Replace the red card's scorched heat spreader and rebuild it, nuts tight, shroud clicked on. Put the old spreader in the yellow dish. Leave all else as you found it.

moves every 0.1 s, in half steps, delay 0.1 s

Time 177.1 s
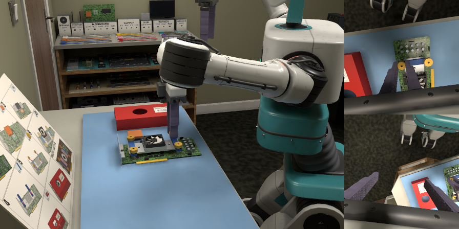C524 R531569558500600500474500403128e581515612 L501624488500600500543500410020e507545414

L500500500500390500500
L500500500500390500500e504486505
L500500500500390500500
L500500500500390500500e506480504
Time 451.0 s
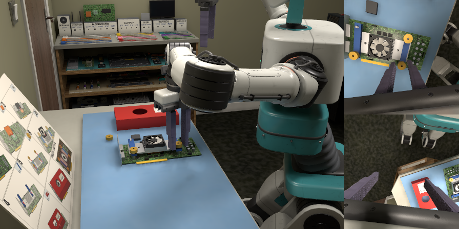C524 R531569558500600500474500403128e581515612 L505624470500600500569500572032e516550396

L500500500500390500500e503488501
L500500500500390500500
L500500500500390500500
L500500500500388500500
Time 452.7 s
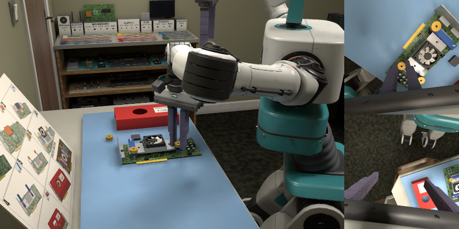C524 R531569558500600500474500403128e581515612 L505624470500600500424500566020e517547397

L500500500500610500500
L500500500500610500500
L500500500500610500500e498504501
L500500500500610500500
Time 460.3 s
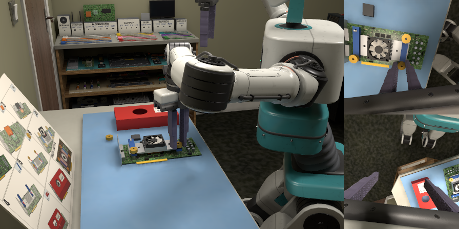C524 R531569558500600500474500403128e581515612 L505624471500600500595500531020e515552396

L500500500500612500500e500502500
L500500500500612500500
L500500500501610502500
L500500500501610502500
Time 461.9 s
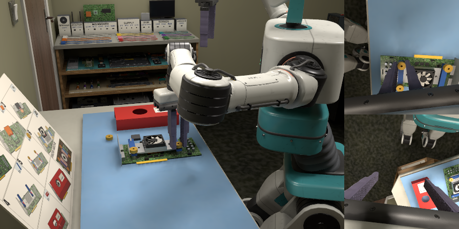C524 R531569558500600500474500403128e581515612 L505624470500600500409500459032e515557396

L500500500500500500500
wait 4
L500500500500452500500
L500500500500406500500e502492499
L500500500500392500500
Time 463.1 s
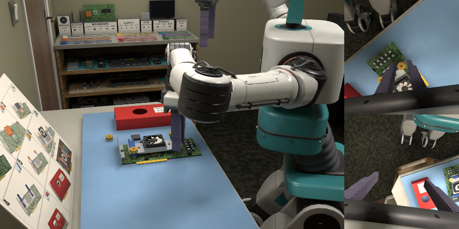C524 R531569558500600500474500403128e581515612 L505624470500600500495500400032e515555396

L500500500500390500500e502490499
L500500500500390500500
L500500500500390500500
L500500500500390500500e502494499
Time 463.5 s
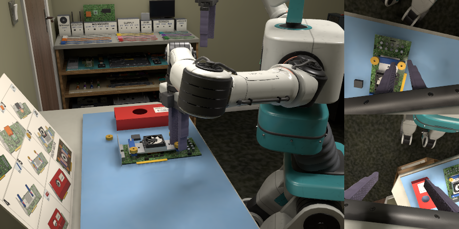C524 R531569558500600500474500403128e581515612 L505624470500600499571499429032e515553396

L500500500501390502500
L500500500501390502500
L500500500502388499500e504492499
L500500500502388499500
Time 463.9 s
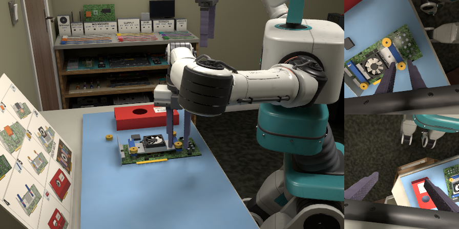C524 R531569558500600500474500403128e581515612 L505624470500600500600500506032e515552396

L500500500500390500500
L500500500500390500500e501490504
L500500500500390500500
L500498500500390500500
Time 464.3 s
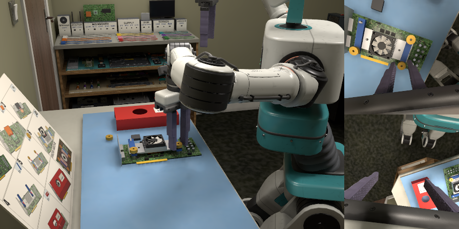C524 R531569558500600500474500403128e581515612 L505624470500600500561500579032e516550396

L500500500500390500500
L500500500500390500500e501488504
L500500500500390500500
L500500500500390500500
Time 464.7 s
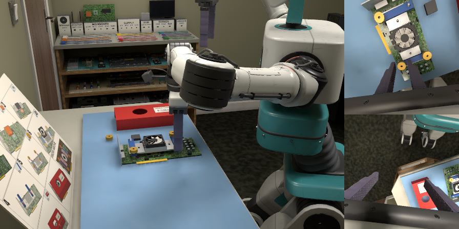C524 R531569558500600500474500403128e581515612 L505624471500600500482500598032e516549397

L500500500500390500500
L500500500500390500500e501488504
L500500500500396500480
L500500500500436500500
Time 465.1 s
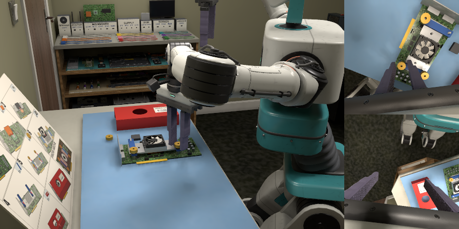C524 R531569558500600500474500403128e581515612 L505624470500600500415500552032e516547397

L500500500500478500500
hold
hold
hold
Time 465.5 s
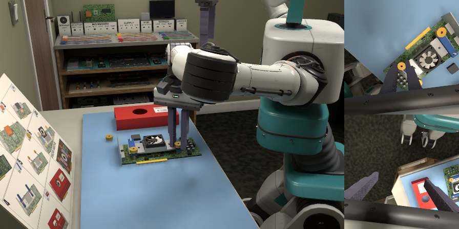C524 R531569558500600500474500403128e581515612 L505624470500600500406500535020e516547397

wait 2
L500500500500548500500
L500500500500594500500
L500500500500608500500e499504503
L500500500500610500500
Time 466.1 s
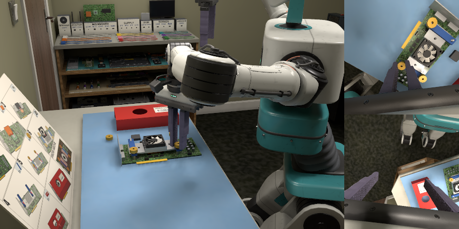C524 R531569558500600500474500403128e581515612 L505624470500600500431500573020e516548397

L500500500500612500500
L500500500500610500500
L500500500500610500500e499502503
L500500500500610500500
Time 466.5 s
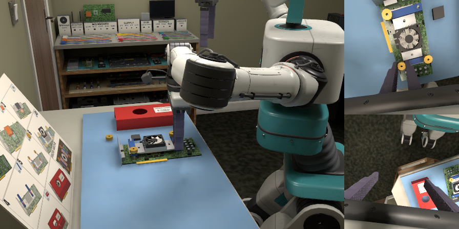C524 R531569558500600500474500403128e581515612 L505624470500600500509500600020e516550396

L500500500500610500500
L500500500500612500500
L500500500500612500500e499500503
L500500500500610500500
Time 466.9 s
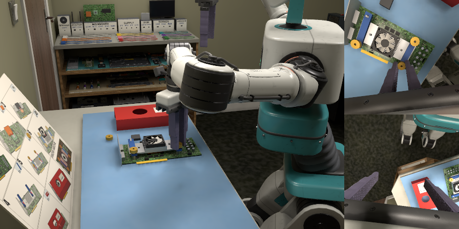C524 R531569558500600500474500403128e581515612 L505624470500600500581500559020e516551396

L500500500500610500500
L500500500501610502500
L500500500501610502500
L500500500500610500500e499504498
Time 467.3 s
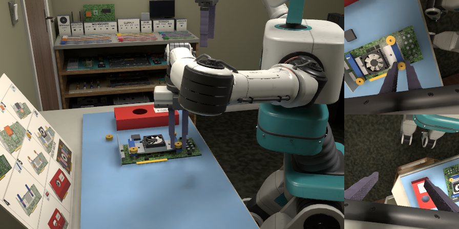C524 R531569558500600500474500403128e581515612 L505624471500600500598500479020e515553396

L500500500500610500500
L500500500500612500500
L500500500500612500500e500500500
L500500500500610500500
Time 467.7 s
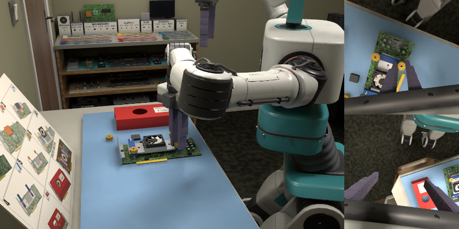C524 R531569558500600500474500403128e581515612 L505624470500600500549500413020e515554396

L500500500500610500500
L500500500500610500500
L500500500500610500500e499504498
L500500500500610500500
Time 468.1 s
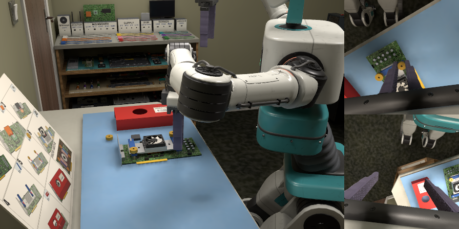C524 R531569558500600500474500403128e581515612 L505624470500600500467500405020e515556396

L500500500500610500500
L500500500500604500512e500502500
L500500500500564500500
L500500500500522500500
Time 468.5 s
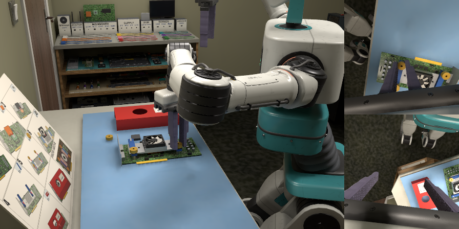C524 R531569558500600500474500403128e581515612 L505624470500600500410500455020e515556396

hold
hold
hold
hold
L500500500500452500500
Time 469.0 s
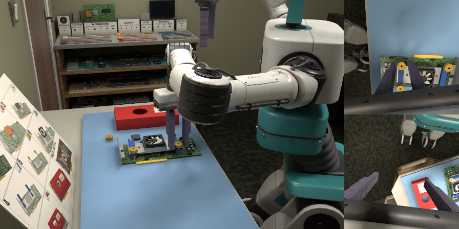C524 R531569558500600500474500403128e581515612 L505624470500600500409500459032e515556396

L500500500500404500500
L500500500500386500500e502492499
L500500500500386500500
L500500500500386500500
